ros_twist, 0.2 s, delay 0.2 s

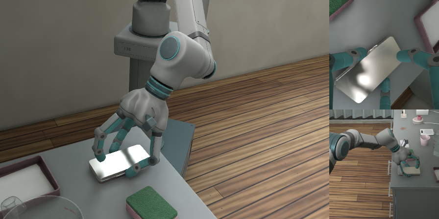R 760 129 31, 38 -37 -85, -31 -91 26, 69, tips 0 -47 178, 32 19 176, -40 26 178. Camera 1326 339 573, -82 -15 -55, -24 97 9

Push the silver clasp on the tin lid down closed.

twist: {linear: {x: 0.000, y: 0.000, z: 0.006}, angular: {x: 0.00, y: 0.00, z: 0.00}}
gripper: {position: 0.073}
thumb: {thumb_x: 0.000, thumb_y: -0.029, thumb_z: 0.003}
index: {index_x: 0.015, index_y: 0.011, index_z: 0.000}
middle: {middle_x: -0.026, middle_y: 0.022, middle_z: 0.001}
